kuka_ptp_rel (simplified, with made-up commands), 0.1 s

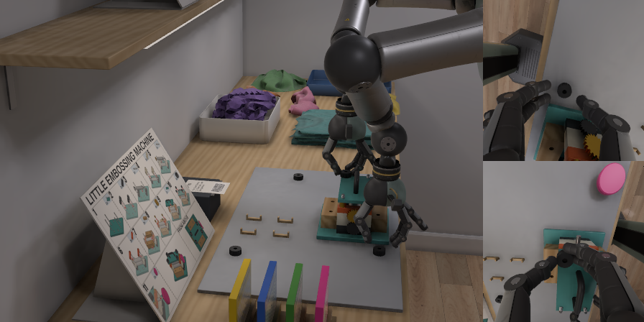R joints 91 20 -111 112 -70 -7 -8, 416 -65 132, -1 0 -100, -99 -15 1, 23, tips 0 -19 144, 23 9 144, 0 22 147, -23 89 140. L joints 84 28 -126 125 -59 -26 15, 318 134 53, 1 0 -100, 97 23 1, 40, tips 0 30 145, 23 -28 147, 0 -28 147, -23 -103 129. Torso joints 876. Base. Camera 337 1568 765, 19 -92 -35, -98 -21 -1

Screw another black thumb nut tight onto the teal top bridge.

R: PTP_REL {A1 0.19, A2 -0.16, A3 -0.26, A4 0.04, A5 0.23, A6 0.14, A7 -2.96}
R: GRIP(23.8)
R: SET_thumb({thumb_x 0.0, thumb_y -1.0, thumb_z 0.0})
R: SET_middle({middle_x 0.0, middle_y 1.0, middle_z 0.0})
L: GRIP(40.2)
